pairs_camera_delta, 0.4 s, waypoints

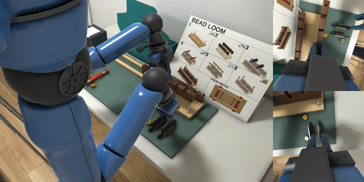R 107 86 810, 23 51 83, 74 46 -49, 24. L 118 -49 914, 28 85 46, -70 50 -50, 17. Base. Camera 734, -1 -72 -69

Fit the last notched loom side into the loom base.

R: position x=-3 y=+17 z=+7 rotation rx=+0.7 ry=+1.9 rz=+1.6 | L: position x=+1 y=+5 z=+5 rotation rx=-0.1 ry=+0.0 rz=-0.2 grip=-17 | base forward=+0 left=+0 turn_left=+0.0
